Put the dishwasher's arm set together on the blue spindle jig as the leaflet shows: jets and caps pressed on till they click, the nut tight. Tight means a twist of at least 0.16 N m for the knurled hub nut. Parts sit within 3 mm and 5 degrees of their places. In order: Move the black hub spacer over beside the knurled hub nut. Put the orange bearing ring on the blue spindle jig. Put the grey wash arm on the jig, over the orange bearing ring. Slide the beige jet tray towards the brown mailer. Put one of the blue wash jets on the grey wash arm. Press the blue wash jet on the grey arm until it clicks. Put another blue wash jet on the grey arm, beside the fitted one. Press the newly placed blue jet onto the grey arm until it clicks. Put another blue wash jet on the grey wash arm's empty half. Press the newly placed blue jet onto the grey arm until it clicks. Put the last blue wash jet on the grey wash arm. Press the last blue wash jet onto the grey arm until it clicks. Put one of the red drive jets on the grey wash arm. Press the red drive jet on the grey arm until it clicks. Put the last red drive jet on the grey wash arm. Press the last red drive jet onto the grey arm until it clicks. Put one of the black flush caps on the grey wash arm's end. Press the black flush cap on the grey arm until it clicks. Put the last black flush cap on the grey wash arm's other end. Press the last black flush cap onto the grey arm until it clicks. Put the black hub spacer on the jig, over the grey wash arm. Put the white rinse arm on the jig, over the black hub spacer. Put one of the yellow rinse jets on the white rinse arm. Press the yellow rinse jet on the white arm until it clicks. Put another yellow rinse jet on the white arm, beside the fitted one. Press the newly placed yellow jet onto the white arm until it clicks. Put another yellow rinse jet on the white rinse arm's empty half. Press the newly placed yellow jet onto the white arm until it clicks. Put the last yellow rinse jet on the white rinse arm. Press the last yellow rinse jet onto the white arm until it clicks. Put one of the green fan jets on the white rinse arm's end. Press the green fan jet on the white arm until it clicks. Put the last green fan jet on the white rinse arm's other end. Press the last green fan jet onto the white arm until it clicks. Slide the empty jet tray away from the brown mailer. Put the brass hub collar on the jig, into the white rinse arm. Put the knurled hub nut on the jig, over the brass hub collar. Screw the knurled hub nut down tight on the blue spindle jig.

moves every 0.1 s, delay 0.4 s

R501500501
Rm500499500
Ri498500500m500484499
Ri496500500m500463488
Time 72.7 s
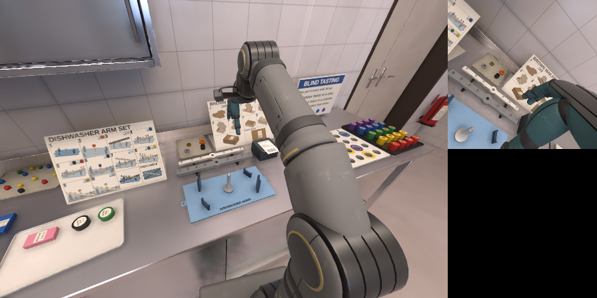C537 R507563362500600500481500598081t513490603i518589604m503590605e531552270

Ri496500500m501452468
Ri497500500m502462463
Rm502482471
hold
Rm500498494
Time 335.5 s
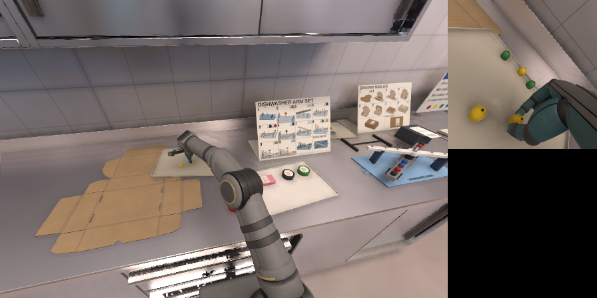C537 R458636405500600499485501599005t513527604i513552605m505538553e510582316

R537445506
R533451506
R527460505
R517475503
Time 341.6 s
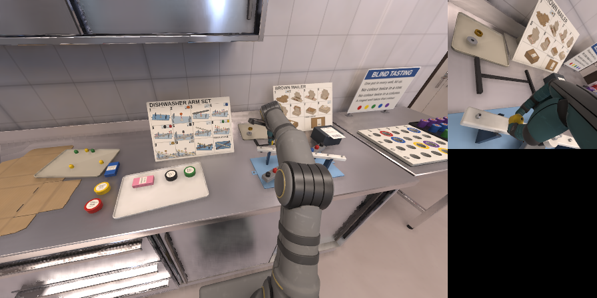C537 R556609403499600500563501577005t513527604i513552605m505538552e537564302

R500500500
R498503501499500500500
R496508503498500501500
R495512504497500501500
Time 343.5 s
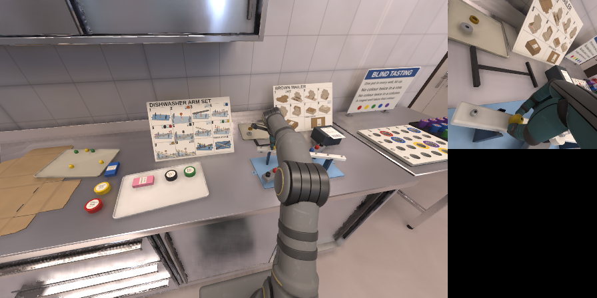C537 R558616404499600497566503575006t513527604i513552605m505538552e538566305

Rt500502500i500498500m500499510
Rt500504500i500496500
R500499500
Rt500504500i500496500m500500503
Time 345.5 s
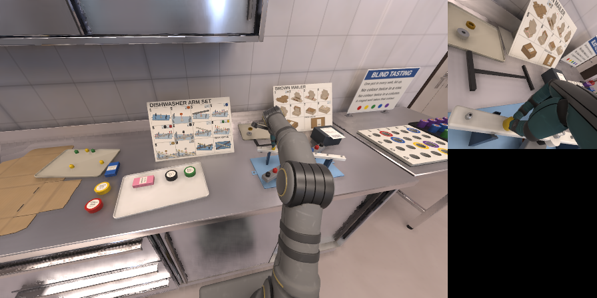C537 R558614404501600501566499576000t513532604i514546605m505537560e539565304

R494485499
R485478497t500503499i500497499m500500499
R469475494t500499500i499502500m500500501
R455476491t500495501i499506501m500500503
R452479491t500489501i499512501m500499503
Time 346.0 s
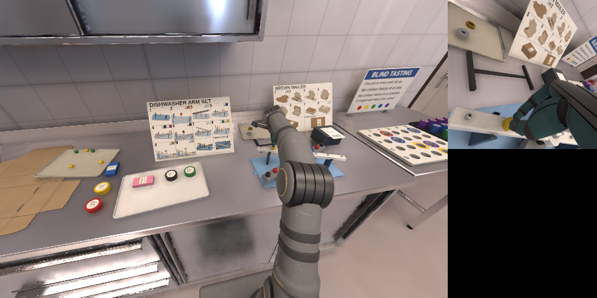C537 R558613404500600500566500575000t513533604i514544604m505537558e538565304

R459483492t500488501i499512501m500500503
R474490495t500491500
hold
hold
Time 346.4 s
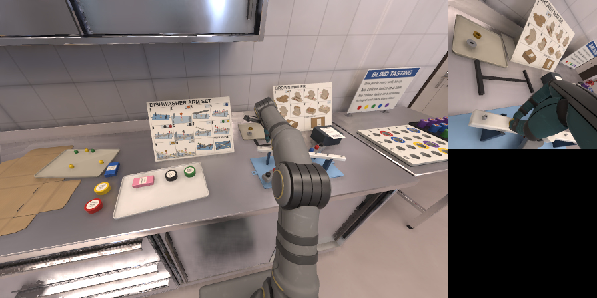C537 R547605402500600500565500576000t513532604i514547605m505537560e535564302

hold
hold
hold
hold
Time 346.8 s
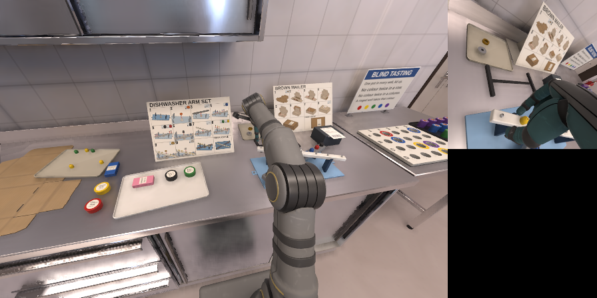C537 R539601400501600500566500576013t513522604i513557605m505537562e532563301

hold
R501500500
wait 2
B500502500
B501507500
B502515500
B503523500
B503531499
R499500500 B504538499
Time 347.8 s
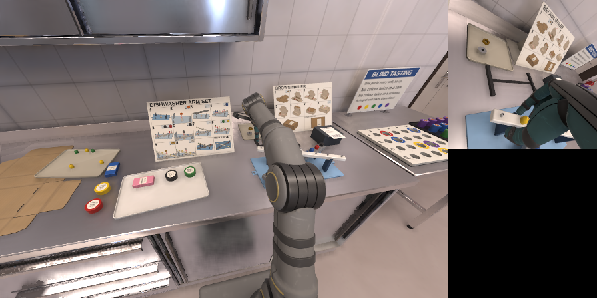C537 R539601400500600500566500576013t513521604i513557605m505537562e532563301

B505545499
B506551499
B506556499
B507561499
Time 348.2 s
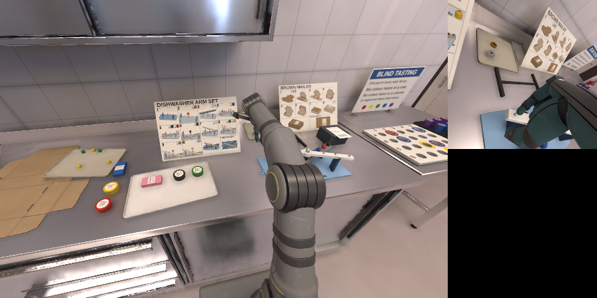C537 R539601400500600500566500576013t513521604i513557605m505537562e534563301

B507565499
B508568499
B508570499
B508571499
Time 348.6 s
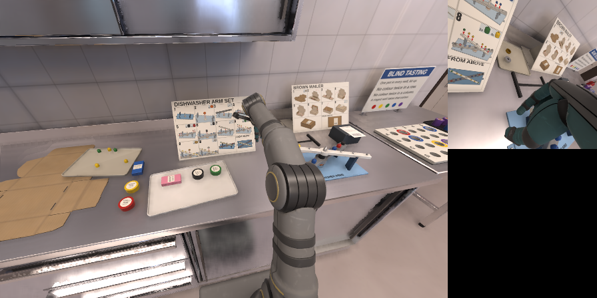C537 R539602400500600500566500576013t513521604i513557605m505537562e535563301

B508571498
B508571498
B507569499
B507566499
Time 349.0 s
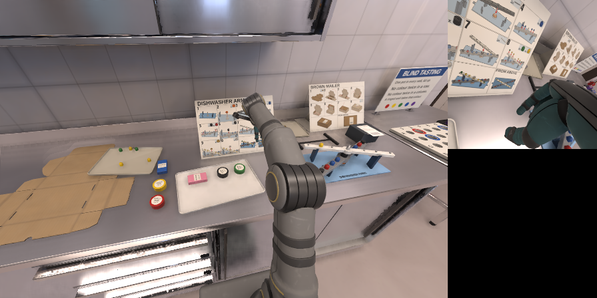C537 R539602400500600500566500576013t513521604i513557605m505537562e536563301

B507563499
B507559499
B506553499
B505547499
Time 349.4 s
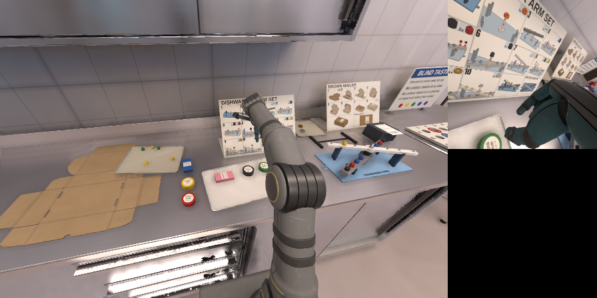C537 R539601400500600500566500576013t513521604i513557605m505537562e536563301

B505541499
B504534499
B503527500
B502519500
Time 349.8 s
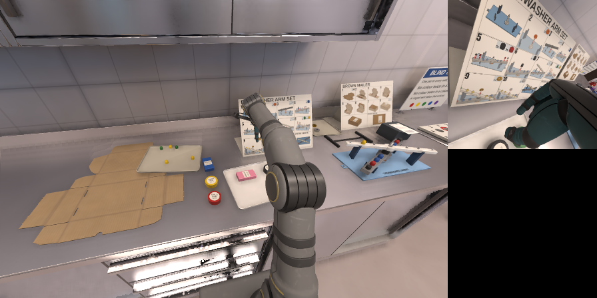C537 R539601400501600500566500576013t513521604i513557605m505537562e535563301

B501511500
hold
hold
hold
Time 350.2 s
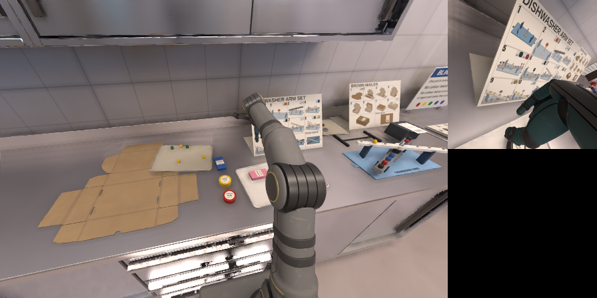C537 R539601400501600500566500576013t513521604i513557605m505537562e533563301

hold
R489505503500497500500
R477511506500494500500
R461519510500489500500
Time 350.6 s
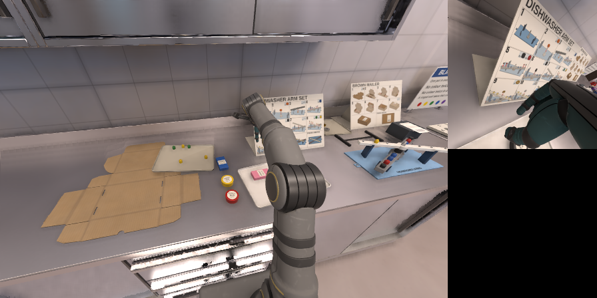C537 R539602400500600500566500576013t513521604i513557605m505537562e532563301

R450523512500484500500
R445526513500481500500
R443526513500479501500
R445526513500478501500
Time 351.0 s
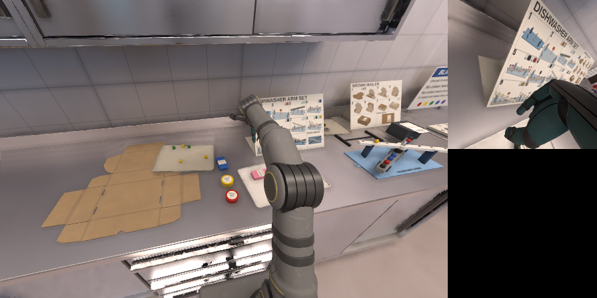C537 R534604401501600500562500578013t513521604i513557605m505537562e531563301

R445525513500477501500
R445525513501477500500
R445526514501478500500
R444527514501479501500
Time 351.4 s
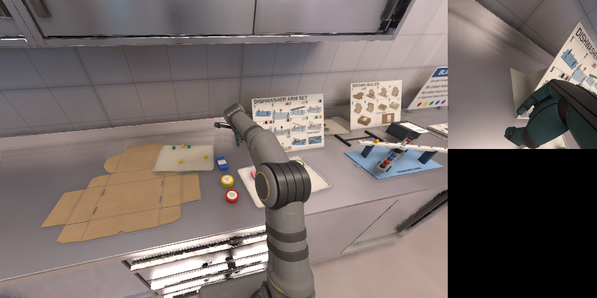C537 R514613406500600499541501591013t513521604i513557605m505537562e527566306

R444527514500480501500
R450523512500483501500
R459519510500488501500
R475512506500493501500
